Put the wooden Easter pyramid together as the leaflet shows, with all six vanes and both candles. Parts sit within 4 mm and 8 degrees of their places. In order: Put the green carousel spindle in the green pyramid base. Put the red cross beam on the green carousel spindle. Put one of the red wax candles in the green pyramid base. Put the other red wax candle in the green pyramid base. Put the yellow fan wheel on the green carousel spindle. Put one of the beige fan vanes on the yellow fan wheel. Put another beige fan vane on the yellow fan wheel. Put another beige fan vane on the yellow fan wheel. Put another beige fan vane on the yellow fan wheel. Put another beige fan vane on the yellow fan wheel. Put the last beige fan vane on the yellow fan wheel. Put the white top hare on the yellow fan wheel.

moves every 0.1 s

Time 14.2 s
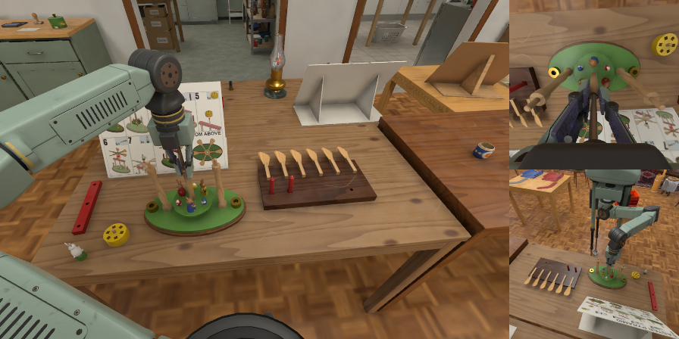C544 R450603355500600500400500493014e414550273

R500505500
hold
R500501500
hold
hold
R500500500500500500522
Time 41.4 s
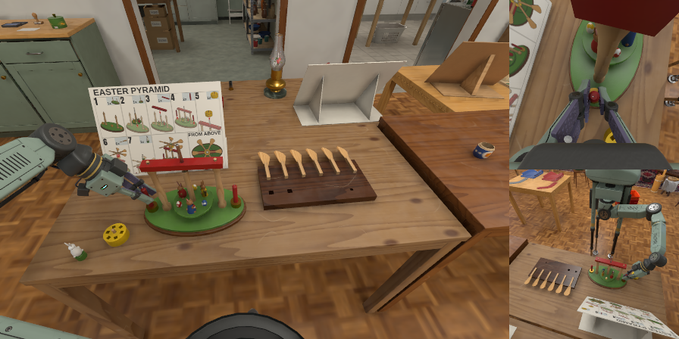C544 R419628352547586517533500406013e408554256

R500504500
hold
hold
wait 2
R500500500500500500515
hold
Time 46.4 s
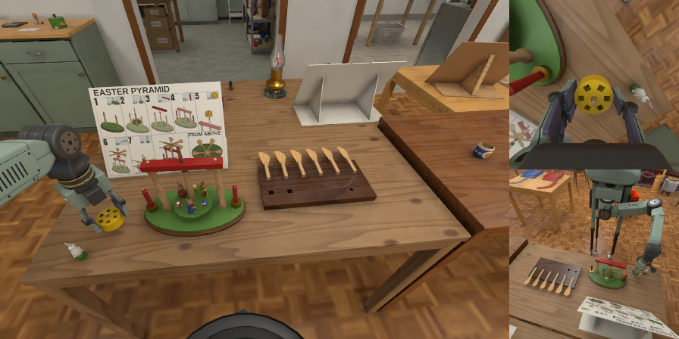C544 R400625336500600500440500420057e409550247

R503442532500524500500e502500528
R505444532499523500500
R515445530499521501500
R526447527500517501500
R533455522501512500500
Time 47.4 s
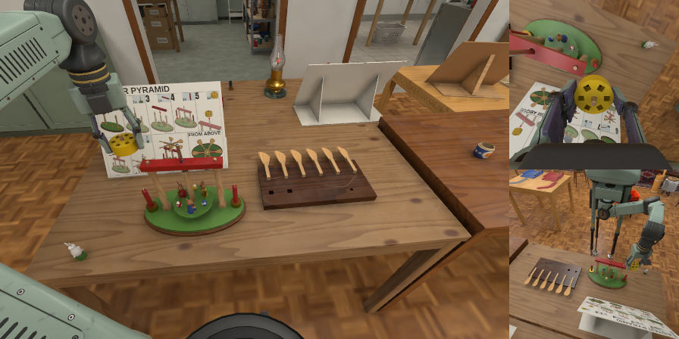C544 R418583357500600500410500457057e417538268

hold
hold
hold
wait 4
Re498504501
Re495510502
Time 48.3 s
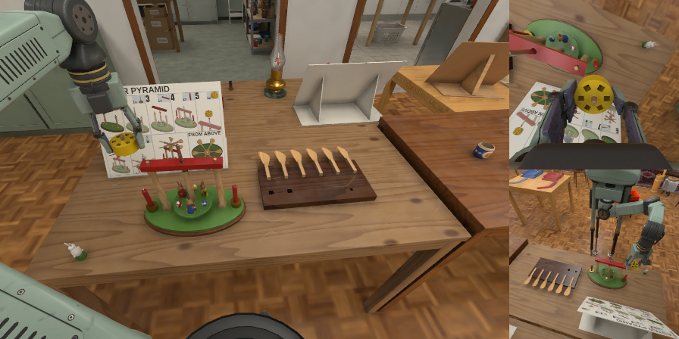C544 R418583357500600500410500457057e417539268

hold
hold
R500500500
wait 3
B498495504
B496489509
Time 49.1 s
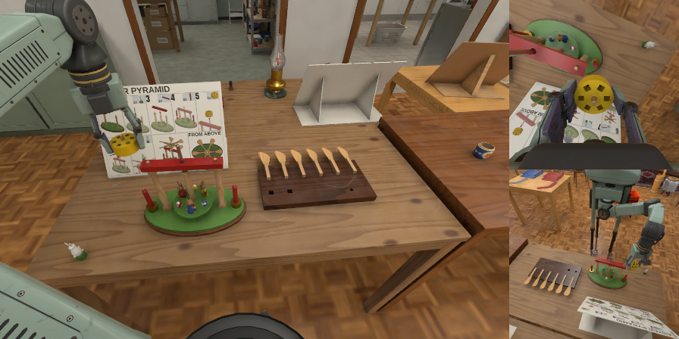C544 R418584357500600500410500457057e416541268

B495481514
B493475518
B492470521
B491465525
B490461528
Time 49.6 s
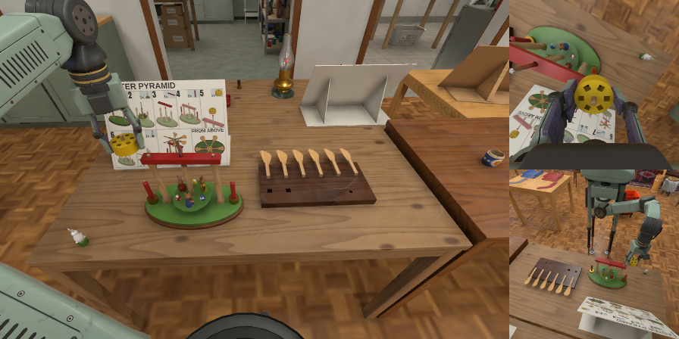C544 R418584357500600500410500457057e416541268

B489459530
B489459529
B489460529
B490461529
B490463528
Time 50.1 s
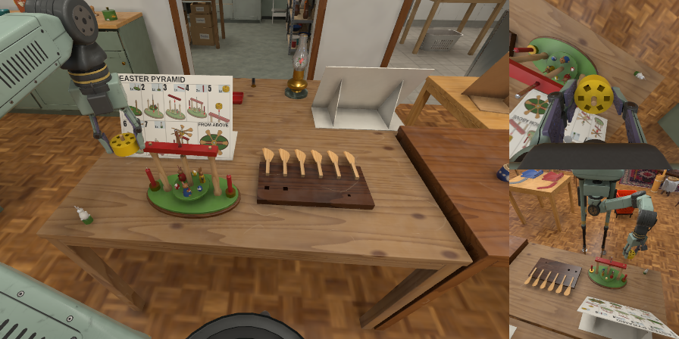C544 R418583357500600500410500457057e416541268

B491466525
B492470521
B494476517
B495483513
B497490508
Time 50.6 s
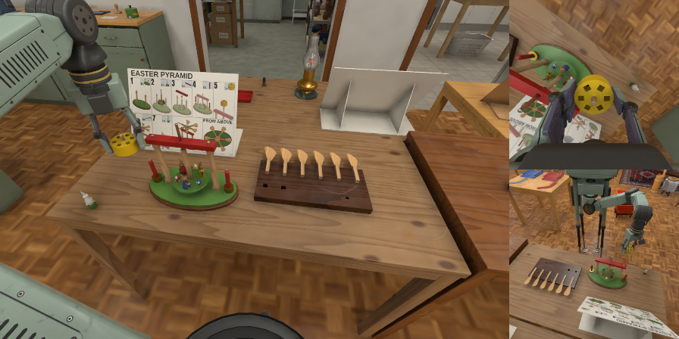C544 R418583357500600500410500457057e415541268

hold
hold
hold
hold
hold
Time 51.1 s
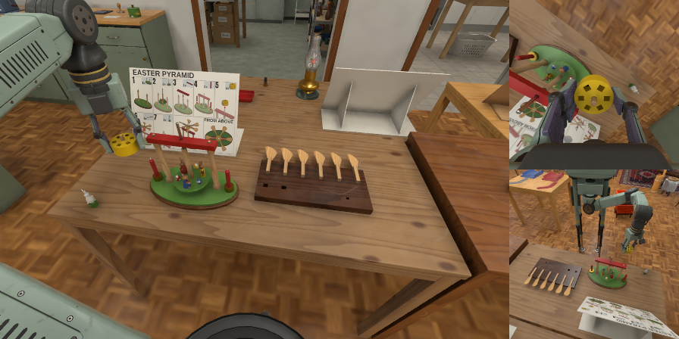C544 R418583357500600500410500457057e416541268

hold
hold
R504498503500504500500
R509496508500509500500
R518493515500516500500
R525490521500522500500
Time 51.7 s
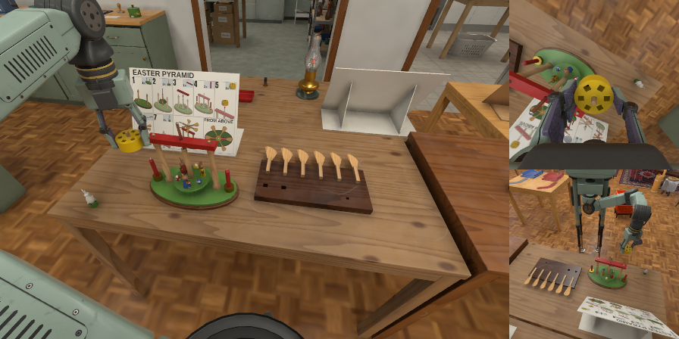C544 R422582360500600500405500469057e417541272

R533487528500526500500
R539486533500528500500
R538491530500524501500
R533497525501518501500
R522501516501511500500
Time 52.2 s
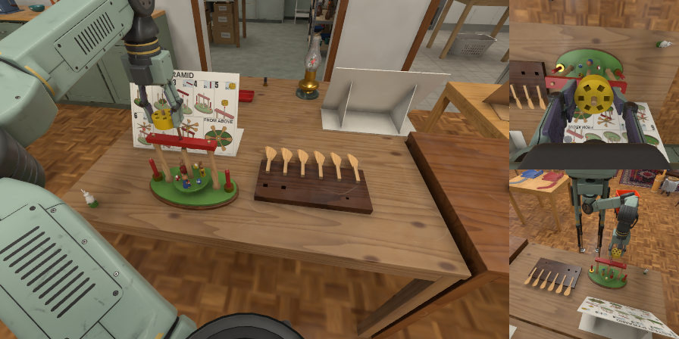C544 R440577375499600500401499512057e426541290

R512502509500506499500
R505502505
R502501502500501500500
hold
hold
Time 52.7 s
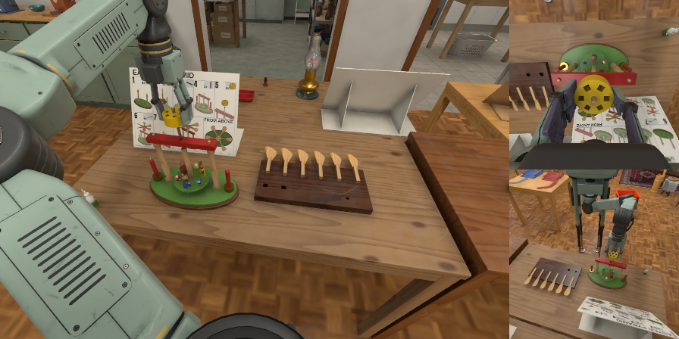C544 R444578378500600500402500518057e427541293

hold
R500501500
R500503500
R500505500
R500505500
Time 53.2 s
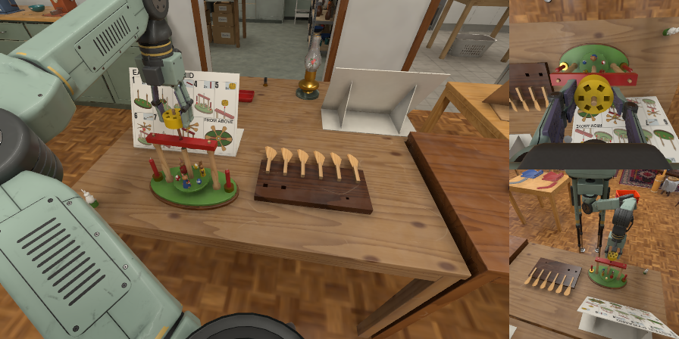C544 R444579378500600500402500518057e427542293

R500505500
R500506500
R500506500
R500506500
R500505500
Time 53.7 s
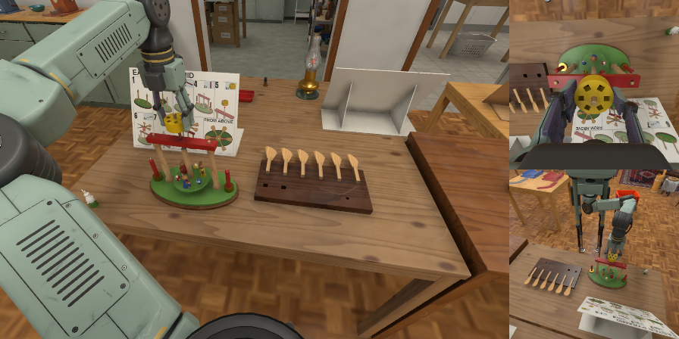C544 R444582378500600500402500518057e426543292

R500505500
R500504500
hold
hold
R500500500500499500515
hold
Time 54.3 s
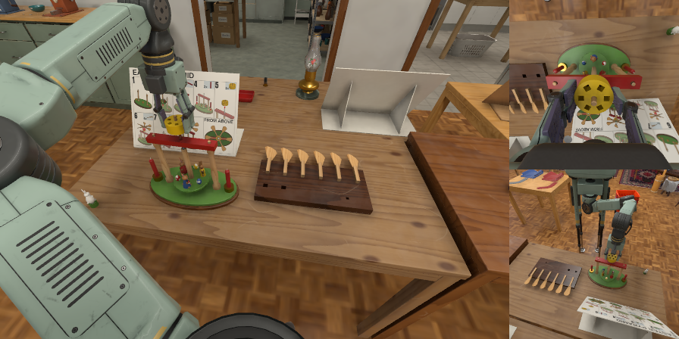C544 R444583378500600500402500518057e426544292

R500500500500500500500
hold
hold
hold
R500496500
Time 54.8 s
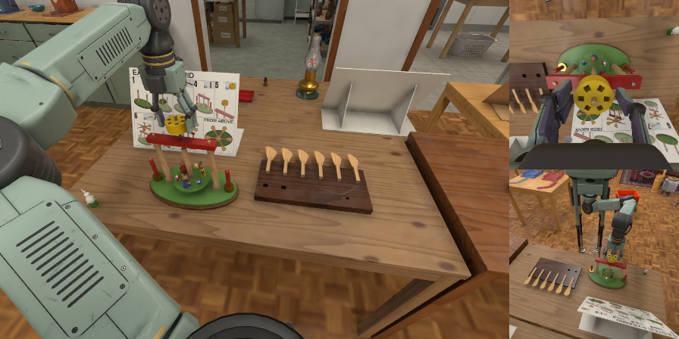C544 R444583378500600500402500518072e426544292

R500490500
R500484500500501500500
R501482500500503500500
R505485501500512500460
R509490503500525500460
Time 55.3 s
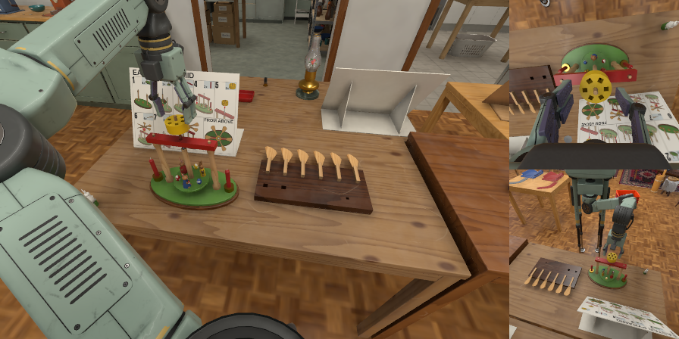C544 R445575378500600500405500530070e428541293

R513494506500536500460
R517498507500542500462
R521501507500546500500
R522505508500546500500
R525509509500546500500
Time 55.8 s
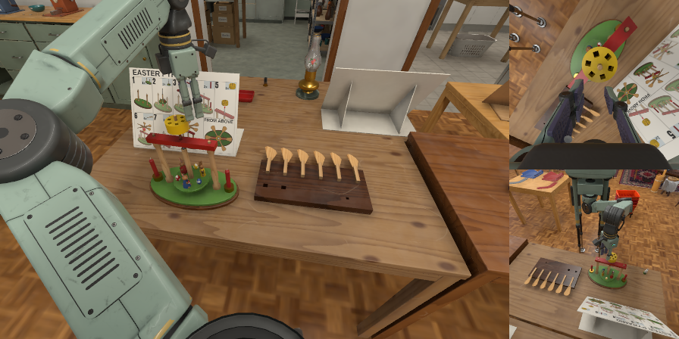C544 R455576382500600500455500589031e431544300

R530515510500546500500
R535523512501547500500
R540530514501547500500
R542537514500546500500
R544543514500546500500
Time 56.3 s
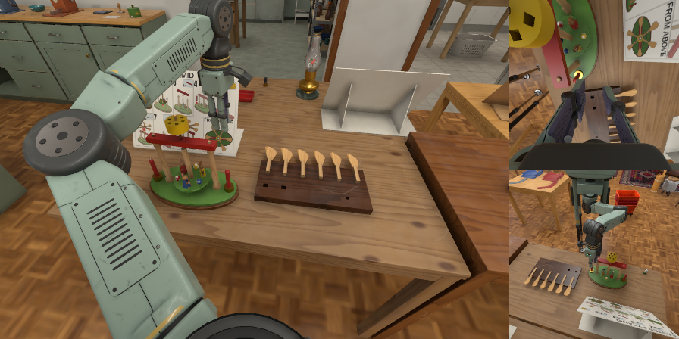C544 R475591389500600500538500592030e437553310

R544547514500547500500
R541546513501545500500
R541547513501546500500
R539546512501546500500
R536544511500545500500
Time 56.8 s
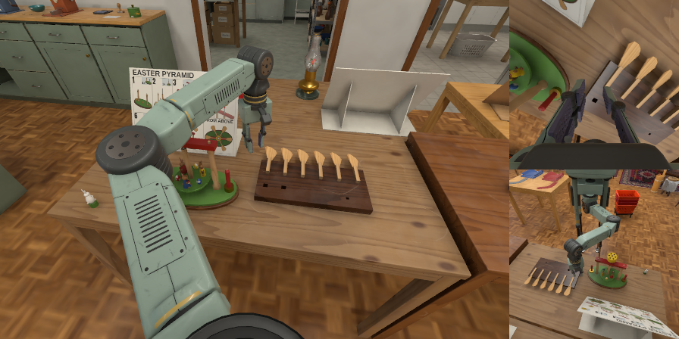C544 R497616396500600500595500533030e446566321

R533541510500543500500
R526532508500534500500
R517522506501523499500
R508511503501513499500
R503504501
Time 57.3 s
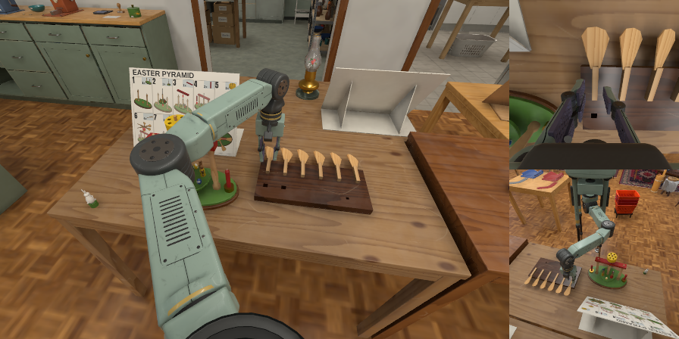C544 R507628400500600500599500487030e454574326

R501501501500502500500
hold
R500500500
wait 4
R500505500500500500496
R500510500
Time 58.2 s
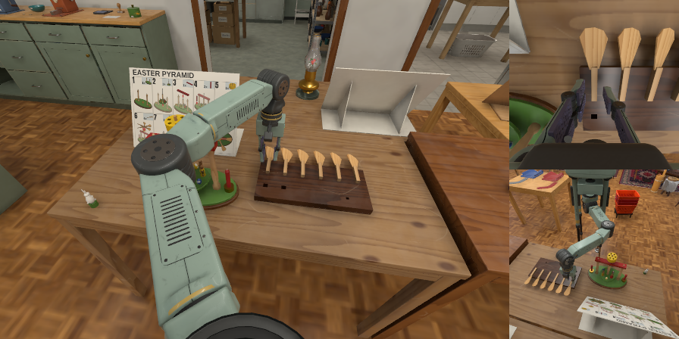C544 R507629400500600500599500486030e454574327

R500516500
R500518500
R500516499
R500512499501500500474
R500506500
